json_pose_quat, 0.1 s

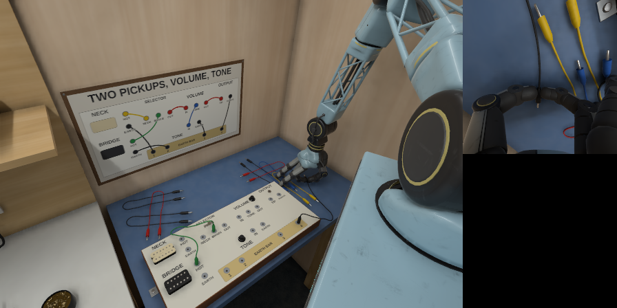R 336 -512 3, 1 1 -100, 80 59 2, 4, tips 0 -17 157, 30 122 159, 0 11 159, -30 118 162. Base. Camera 182 341 724, 44 -68 -59, -84 -55 2
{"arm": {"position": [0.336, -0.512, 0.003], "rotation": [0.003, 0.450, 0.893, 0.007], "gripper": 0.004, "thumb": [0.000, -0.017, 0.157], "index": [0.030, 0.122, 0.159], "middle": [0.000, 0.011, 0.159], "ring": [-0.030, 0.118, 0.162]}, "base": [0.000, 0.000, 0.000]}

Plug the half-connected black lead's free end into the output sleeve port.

{"arm": {"position": [0.335, -0.513, 0.014], "rotation": [0.001, 0.452, 0.892, 0.002], "gripper": 0.000, "thumb": [0.000, -0.012, 0.155], "index": [0.030, 0.114, 0.165], "middle": [0.000, 0.004, 0.156], "ring": [-0.030, 0.114, 0.166]}}
